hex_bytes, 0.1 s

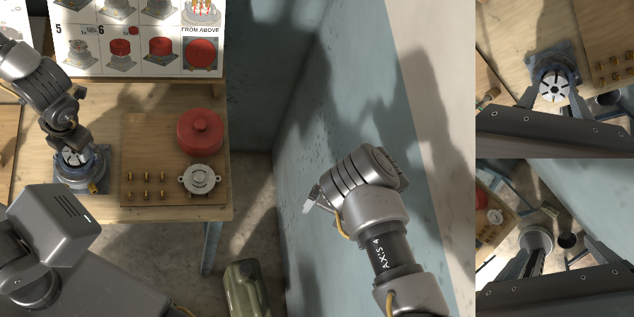R 277 869 292, 0 100 0, 89 0 -45, 110. L -275 1103 529, 0 100 0, 85 0 -53, 55. Camera 1210, 9 90 43, 99 -10 0

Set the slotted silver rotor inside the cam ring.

8008008008008008000007FE80582180080080095C
